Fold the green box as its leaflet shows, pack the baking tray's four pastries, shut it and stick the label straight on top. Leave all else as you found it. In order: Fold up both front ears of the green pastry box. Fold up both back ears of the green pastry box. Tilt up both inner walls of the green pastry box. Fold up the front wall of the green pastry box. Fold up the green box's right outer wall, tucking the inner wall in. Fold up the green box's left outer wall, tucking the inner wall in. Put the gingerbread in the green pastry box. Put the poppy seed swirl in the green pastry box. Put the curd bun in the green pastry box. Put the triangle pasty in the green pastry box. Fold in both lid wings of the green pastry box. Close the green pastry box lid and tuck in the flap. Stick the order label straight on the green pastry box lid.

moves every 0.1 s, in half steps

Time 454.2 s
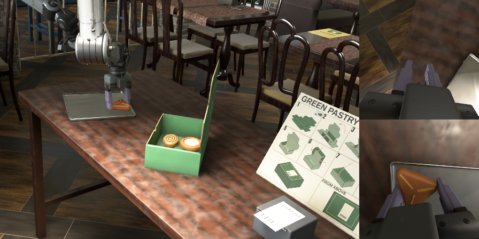C525 R455685656507599490417500444069e443601576 L410666731532589531570500429028e313574720

hold
R503478499
R507456494500498500500
R524448471500492500500
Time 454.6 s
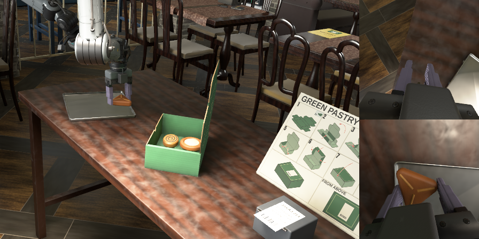C525 R456678655507599490418500443069e444601574 L410666731532589531570500429028e313574720

R542446447500488500500
R553450432500484500500
R559456428500482500500
R562468427498480499500
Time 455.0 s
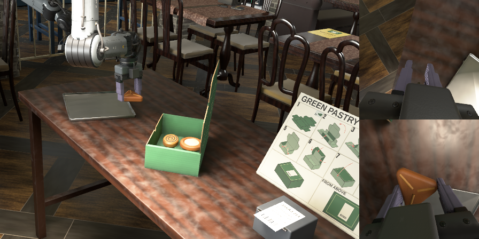C525 R468668640508599491426500433069e440599560 L410666731532589531570500429028e313574720

R564478424498478499500
R565490422500478500500
R565498422500478500500
R565500420500476500500
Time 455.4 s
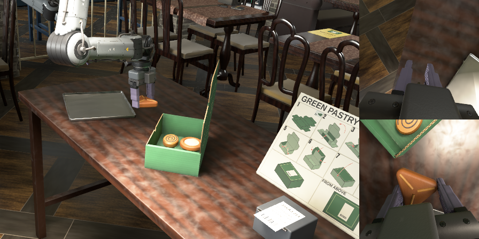C525 R483666622509599493439500421069e431596552 L410666731532589531570500429028e313574720

R567500421500476500500
R567500421498476499500
R567498421498478499500e477504520
R567498421499478497500e488508530
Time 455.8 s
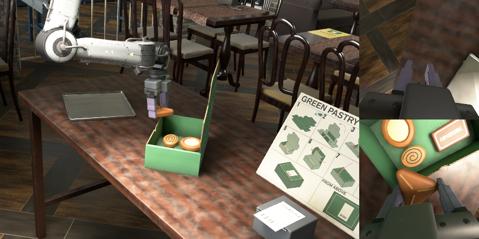C525 R498666604511599495454500411069e421595555 L410666731532589531570500429028e313574720

R566500418500476500500e497512536
R565500420500478500500e510514540
R565500420500478500500
R565500420498480499500
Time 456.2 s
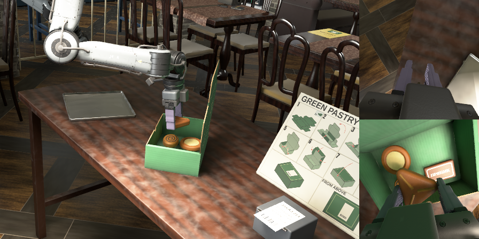C525 R512666586511599497471501404069e423599565 L410666731532589531570500429028e313574720

R564498424498482499500
R554498435498484499500
R539498454500488500500
R520498476
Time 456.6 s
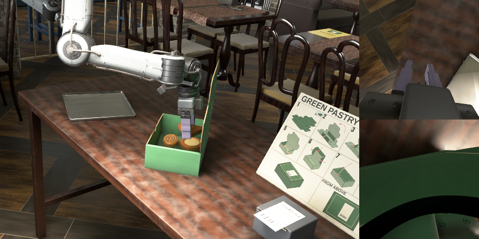C525 R522666573512599498482500402069e433600567 L410666731532589531570500429028e313574720

hold
hold
hold
hold
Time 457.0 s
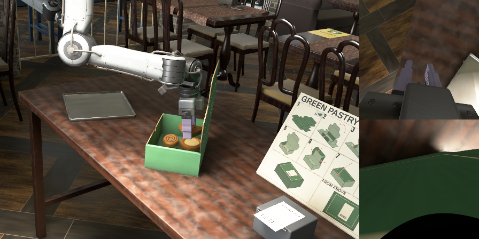C525 R522666573512599498481500402069e434600567 L410666731532589531570500429028e313574720

R499520502
R497540501
R496556498
R497566501
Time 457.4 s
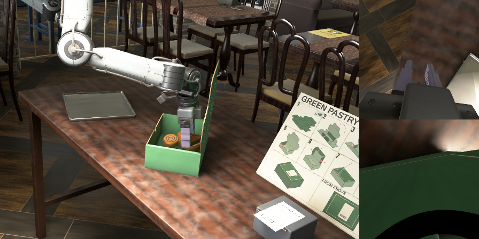C525 R522676573511599498481500402069e434598559 L410666731532589531570500429028e313574720

R499568502
R500564500
R500548500
R500530500
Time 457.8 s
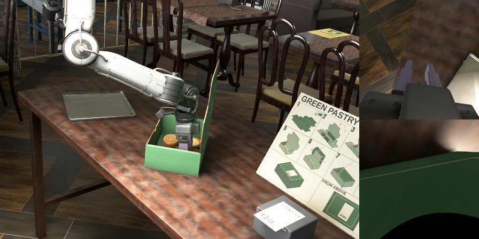C525 R522688574512599498481500402069e438597554 L410666731532589531570500429028e313574720

R500522500
R500518500500500500515
R500510500
hold
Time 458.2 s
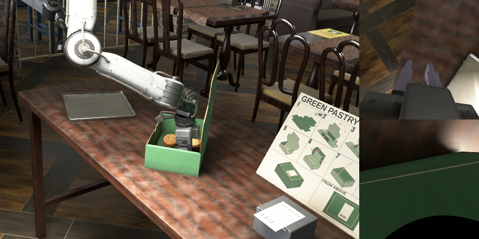C525 R522691573512599498481500402076e440597554 L410666731532589531570500429028e313574720

hold
hold
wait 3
R500480500e494498493
R500454500
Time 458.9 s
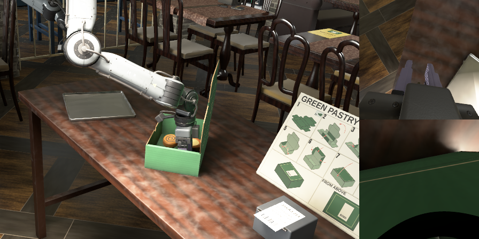C525 R522690574512599498481500402084e439597553 L410666731532589531570500429028e313574720

R502432501
R501418503
R498408504500498500500
R496402505500494500500
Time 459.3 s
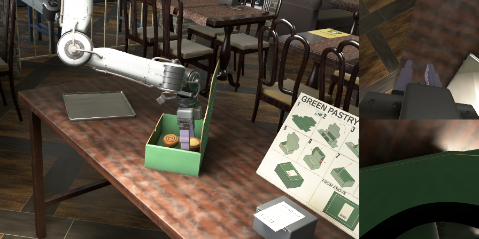C525 R522672574512599498482500402084e434599560 L410666731532589531570500429028e313574720

R490398507500490500500
R488406508499488502500e509514676
R488446508498492504500e500502621
R493484506499496502500e483498536
